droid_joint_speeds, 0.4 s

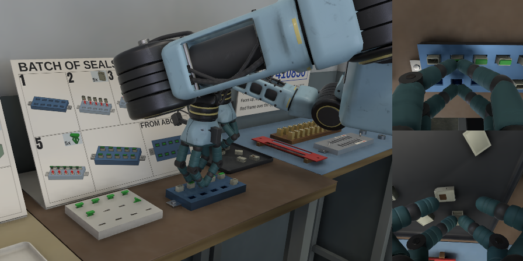R joints 26 22 -13 83 17 -107 17, 503 -334 21, -3 -15 -99, 98 -18 0, 37, tips 19 -26 111, 19 27 111, -19 8 128, -19 -8 128. L joints 67 12 -90 91 -113 86 -27, 403 -26 45, 0 0 -100, -29 -96 0, 0, tips 19 6 130, 19 -8 131, -19 -5 130, -19 5 130. Torso joints 739. Base. Camera 2 727 394, 46 -84 -27, -86 -50 8

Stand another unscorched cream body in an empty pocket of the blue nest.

[-0.14, 0.02, 0.01, 0.35, 0.03, -0.18, 0.04, 0.67, 0.000, 0.000, 0.000, 0.000, 0.000, 0.000, 0.000, 0.005, 0.002, 0.000, -0.005, 0.003, 0.05, 0.05, 0.04, 0.07, 0.05, 0.06, 0.00, 0.95, 0.000, 0.029, 0.010, 0.000, -0.035, 0.015, 0.000, -0.036, 0.015, 0.000, 0.036, 0.015, 0.001, 0.000, 0.000, 0.000]
